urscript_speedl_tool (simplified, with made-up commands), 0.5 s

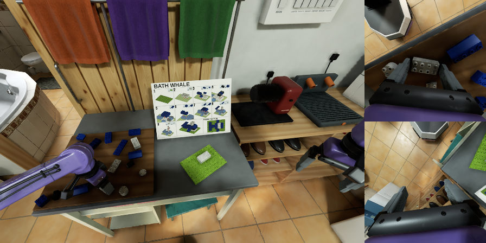R 398 402 189, 0 100 0, -82 0 57, 94. L -326 604 244, 0 100 -1, -87 1 49, 76. Base. Camera 639, 0 70 71, 100 0 0

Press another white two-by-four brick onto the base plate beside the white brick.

right: speedl(in_tool([0.000, 0.000, 0.000, 0.00, 0.00, 0.00]), a=5)
right: rq_move(0)
left: speedl(in_tool([0.000, 0.000, 0.000, 0.00, 0.00, 0.00]), a=5)
left: rq_move(156)
set_base([0.000, 0.000, 0.000])
